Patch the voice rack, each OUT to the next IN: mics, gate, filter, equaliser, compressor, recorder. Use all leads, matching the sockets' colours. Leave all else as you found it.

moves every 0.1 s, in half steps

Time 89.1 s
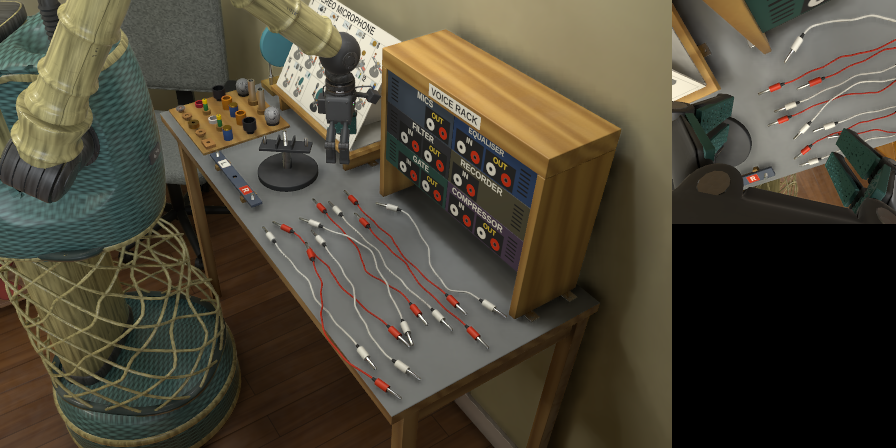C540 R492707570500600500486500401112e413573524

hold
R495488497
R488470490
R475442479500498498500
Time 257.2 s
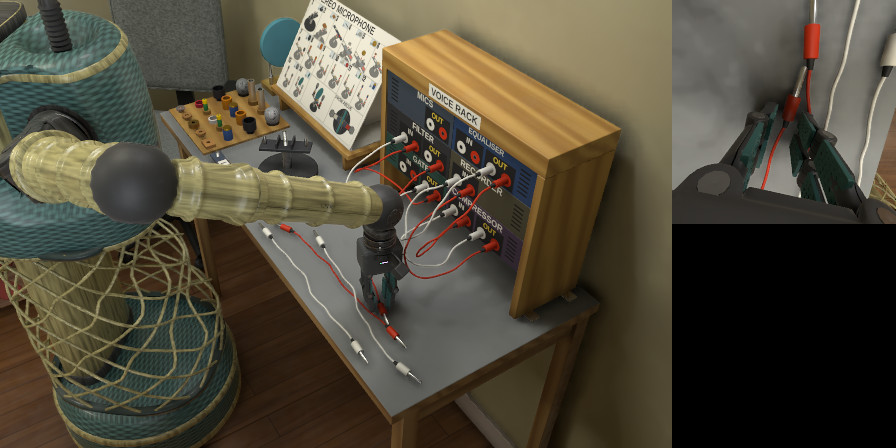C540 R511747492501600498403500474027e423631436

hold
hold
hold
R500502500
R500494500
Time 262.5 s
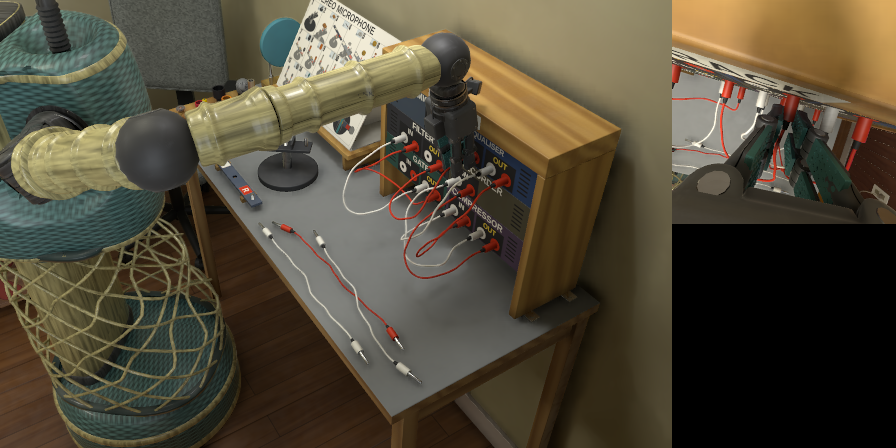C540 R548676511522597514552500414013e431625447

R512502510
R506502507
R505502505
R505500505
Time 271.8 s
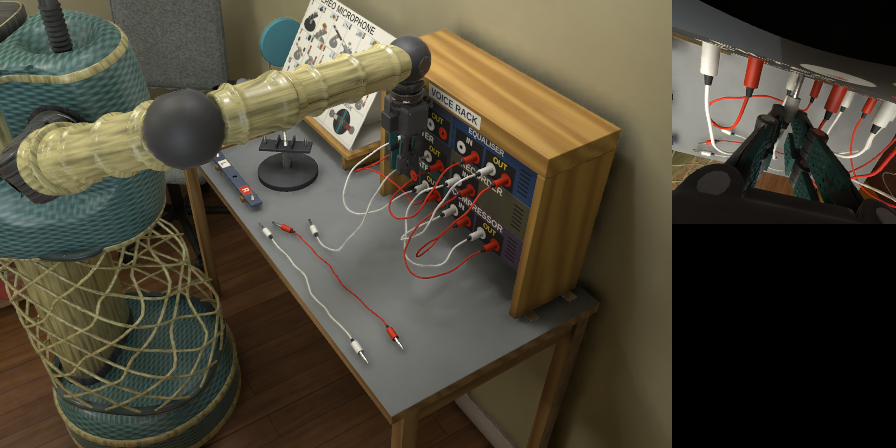C540 R525695539501600500552500414013e437623457

R502498502502500498500
hold
hold
hold
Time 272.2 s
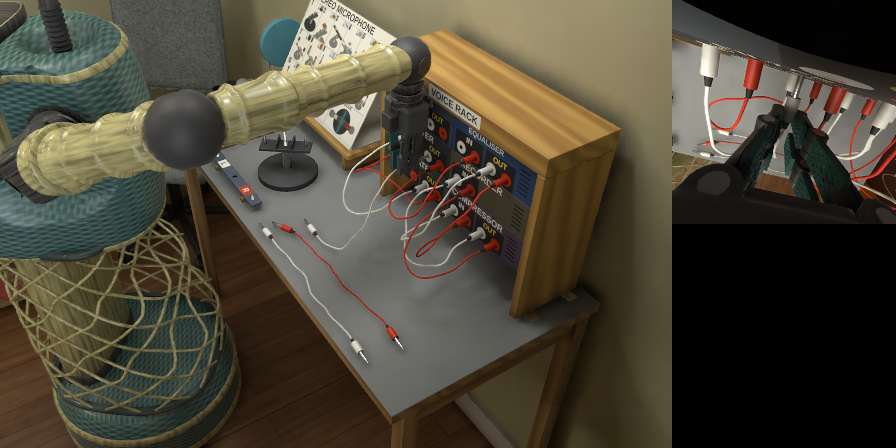C540 R525695539502600501552500414013e437623457

R505500503506500489500
R509502506512500479500e480512465
R509502506517500472500e474518452
R514502507518500470500
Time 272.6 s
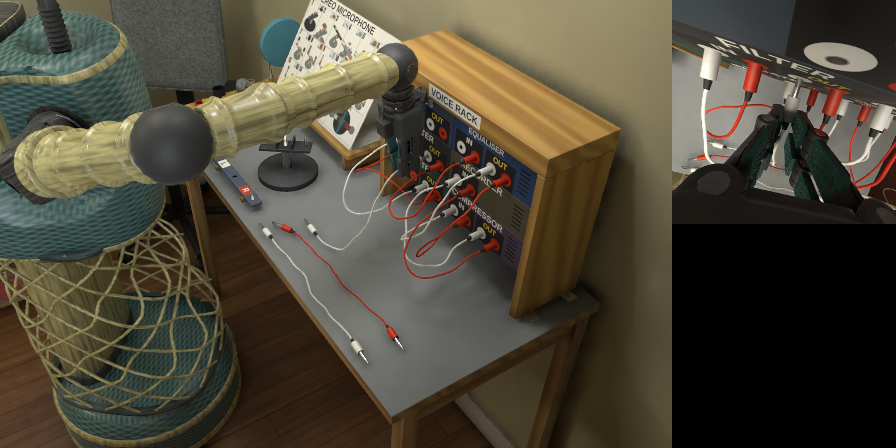C540 R526696539514599507552499415013e434625451

R521500512515500476500
R528498517509500486500
R523498513
R524498515
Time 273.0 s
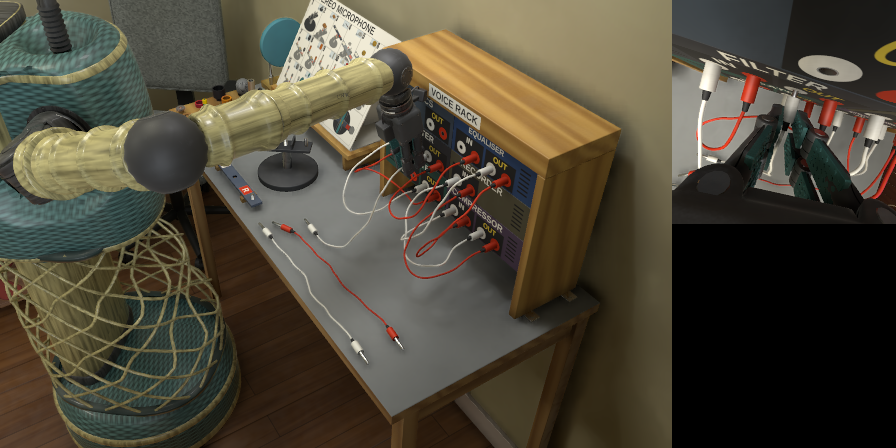C540 R529697541522596514552500415013e433626448

R526500515503502495500
R524500515
hold
hold
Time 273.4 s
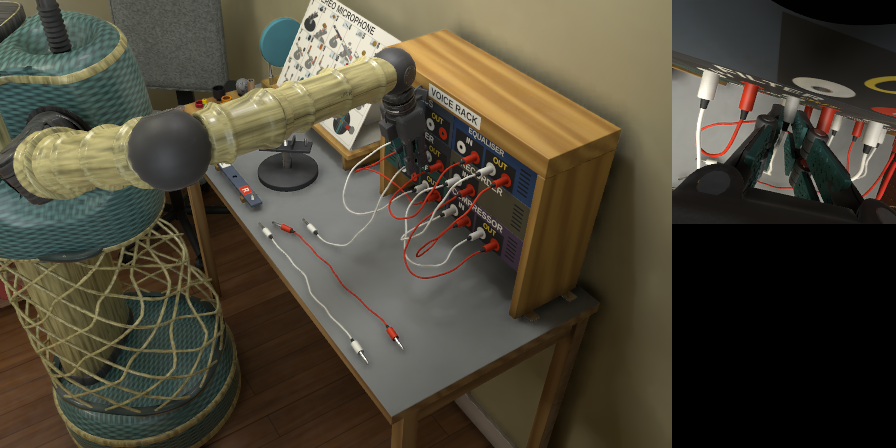C540 R530697542523596514552500414013e434626450

R509500504
R504500501
R502498502
hold
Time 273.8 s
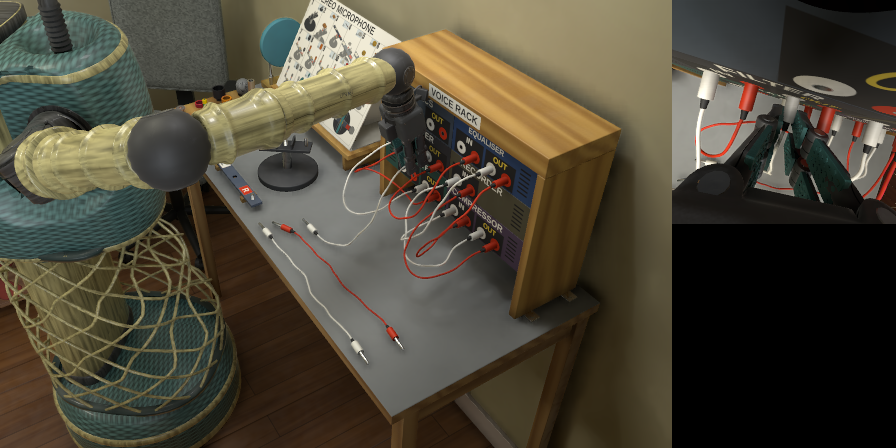C540 R530697542523596514552500414013e433626449

R503498503
hold
R503498503502500498510
R502498502500500498508
R500498500500500500500
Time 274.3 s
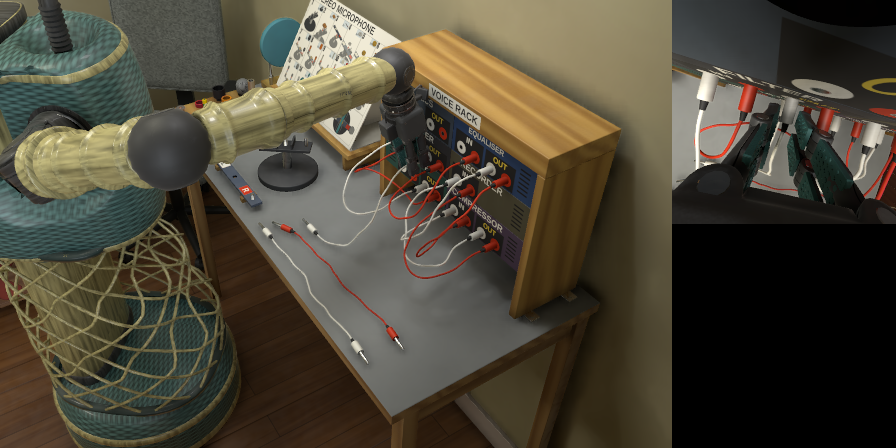C540 R530697542524596514552499414021e433626449

R493492497
R489482494
R475464487e477492480
R457454479500498500506e462490467
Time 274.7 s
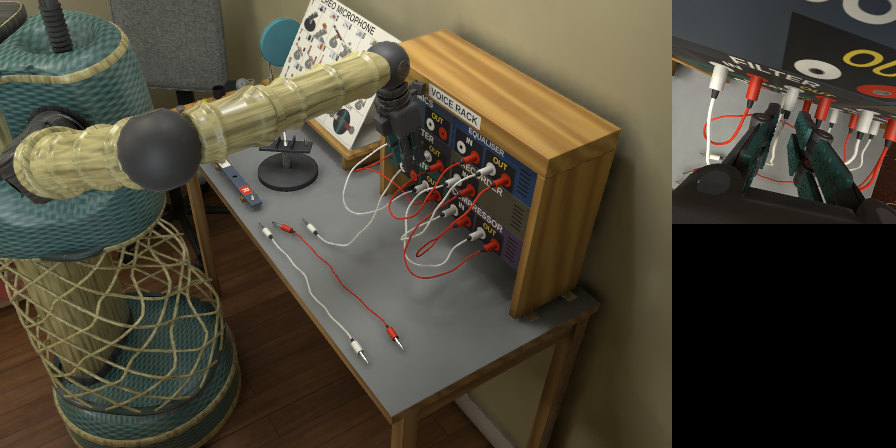C540 R526691540524596514552500414021e430625447

R425464473498486502500e449492452
R397482475497470505500e443500445
R389494489493452506500e452512449
R392500502490436508500e467516462
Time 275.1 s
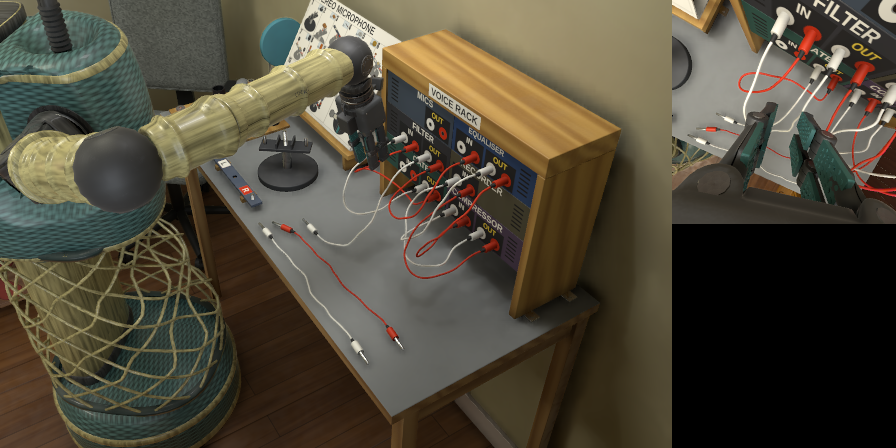C540 R505687536518597516573498431027e419625436

R396504512488428509500e478514474
R399508517487426507500e486512481
R402520519487424505500e493512487
R408534519486424503500e502516491
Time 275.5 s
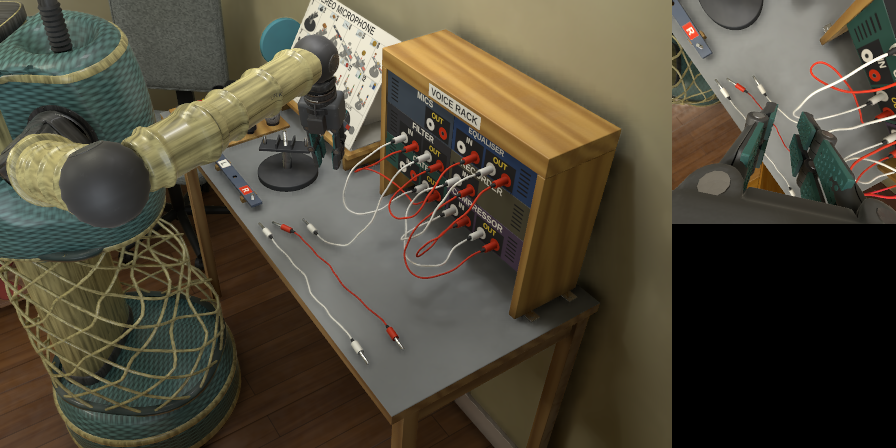C540 R483691539507599512598496480027e415627431

R429562521486426501500e518526500
R451588521488426501500e532536506
R479608517487428499500e543544511
R501614512489432496500e548550514
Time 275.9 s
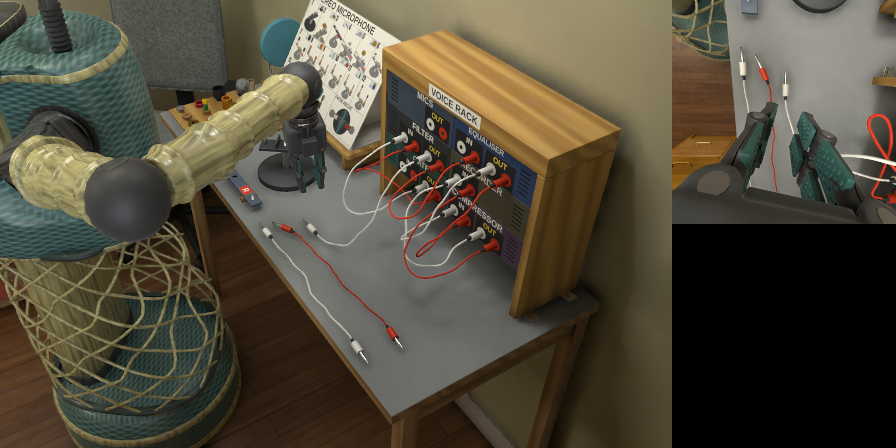C540 R475710542504600505594495534027e421634432

R510616510493448495500e546554513
R510612508495468497500e539550510
R505586505500486498500e526538509
R503556503e515526503
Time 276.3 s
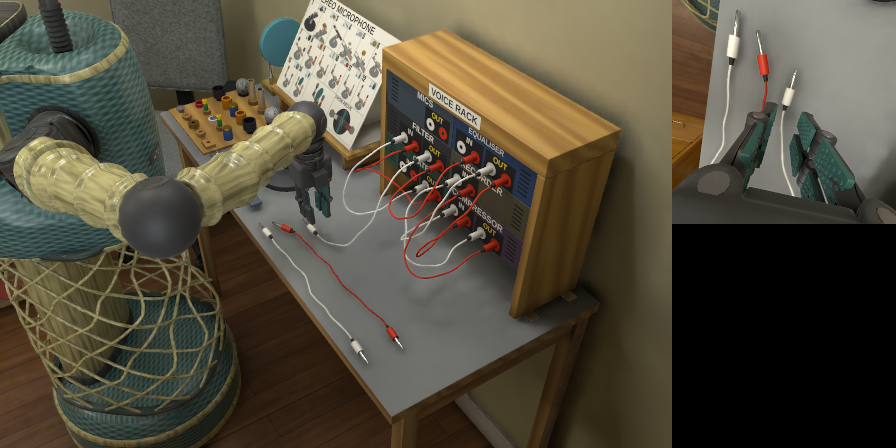C540 R477731544504600503585495553027e429645434

R500526502
R498508500500500500500
hold
hold
R502512502
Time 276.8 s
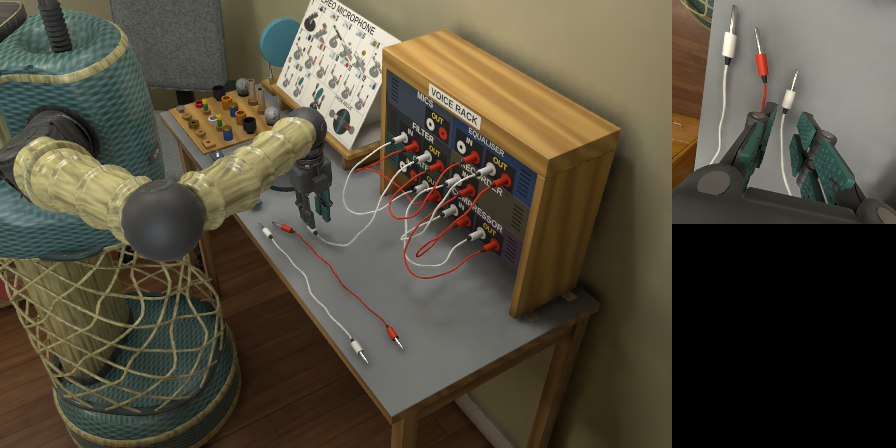C540 R477734544504600503584495553027e430646434

R502526502
R502540502
R502544502e513524505
R502542502e511524502
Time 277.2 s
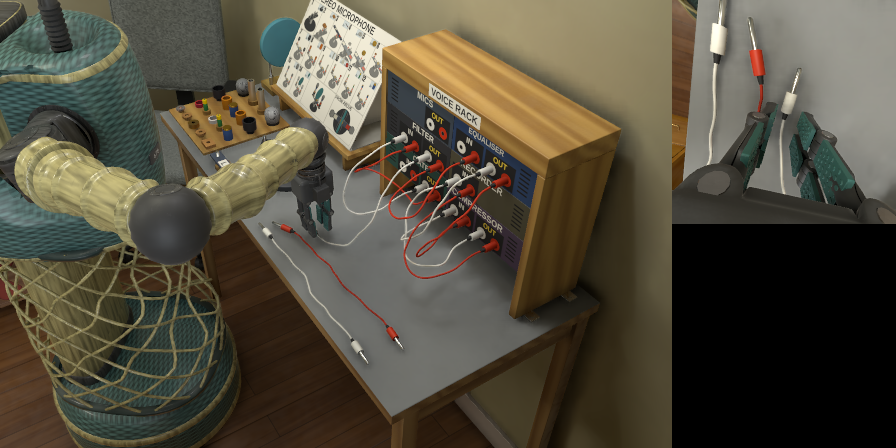C540 R477741544504600503584495553027e432650435

R502536502e509518502
R500524500e507512505
R500514500e505508503
Re502504502
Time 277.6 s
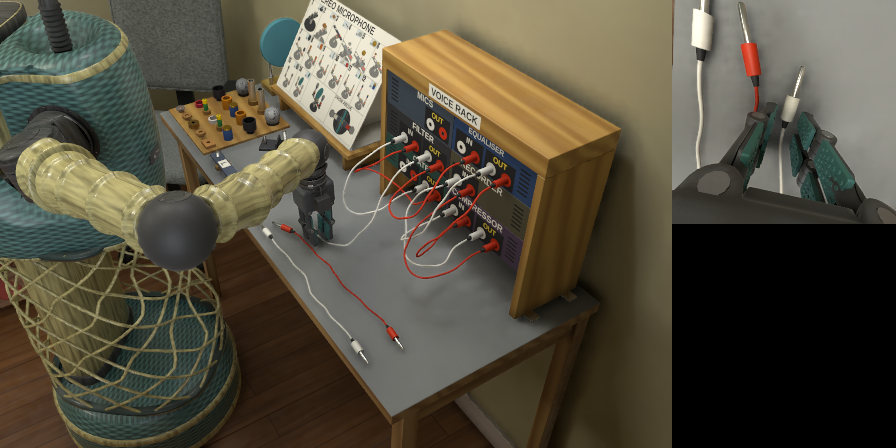C540 R478747544504600503585495553027e434653436

hold
hold
R500502500500500500500
R500502500500500500473
hold
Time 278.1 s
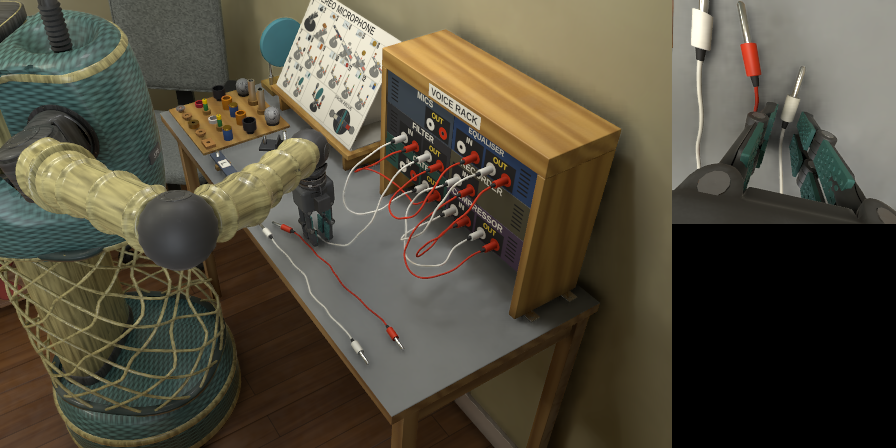C540 R478747544504600503585495553027e434652436

hold
hold
R500500502
R498490500
R498472500
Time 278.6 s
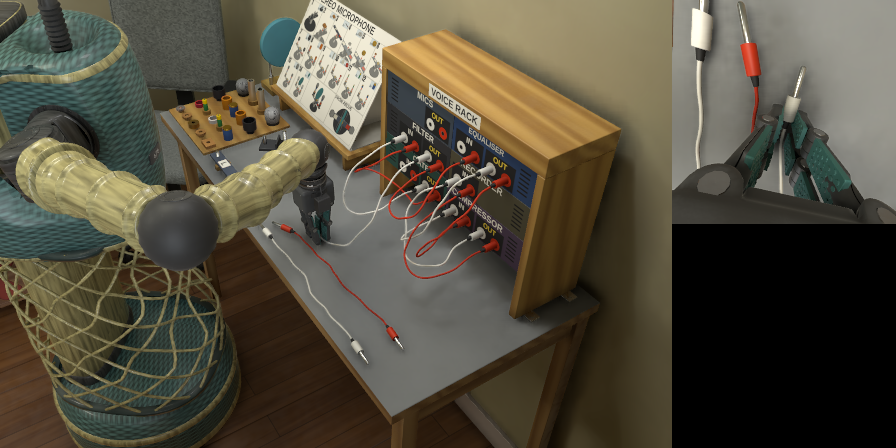C540 R478747544504600503585495553013e434652436

R496438499500502500500e482472494
R495406497500506500500e474460491
R491384496498520500500e468444493
R487372495498536502500e465434497
